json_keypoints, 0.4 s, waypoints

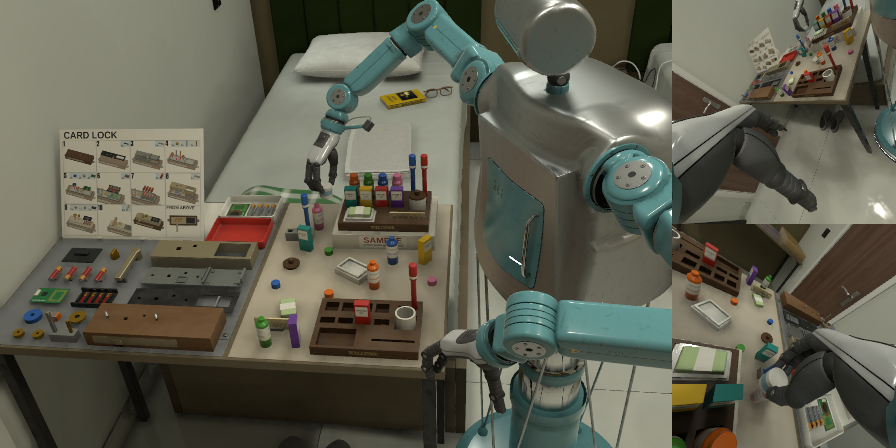R 346 -540 942, 0 -1 -100, 89 46 0, 27, tips 15 25 125, 24 67 126, 7 67 125. L 376 305 1045, 0 0 -100, -47 88 0, 96, tips 15 12 123, 21 -106 124, 4 -106 125. Base. Camera 728 971 1854, -21 -80 -55, -95 31 -9
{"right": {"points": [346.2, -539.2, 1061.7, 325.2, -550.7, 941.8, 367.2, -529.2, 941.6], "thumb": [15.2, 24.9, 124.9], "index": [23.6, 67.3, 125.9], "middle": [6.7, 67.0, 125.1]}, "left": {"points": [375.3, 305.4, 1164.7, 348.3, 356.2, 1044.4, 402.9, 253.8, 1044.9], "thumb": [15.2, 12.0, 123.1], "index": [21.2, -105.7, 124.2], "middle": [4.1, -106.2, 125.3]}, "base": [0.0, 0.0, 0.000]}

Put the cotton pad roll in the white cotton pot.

{"right": {"points": [335.4, -373.8, 1077.2, 326.2, -387.5, 957.3, 344.8, -360.5, 957.2], "thumb": [16.0, 30.4, 124.0], "index": [23.8, 64.8, 124.6], "middle": [6.6, 65.2, 124.6]}, "left": {"points": [375.6, 305.2, 1165.0, 348.6, 355.9, 1044.7, 403.1, 253.5, 1045.3]}}
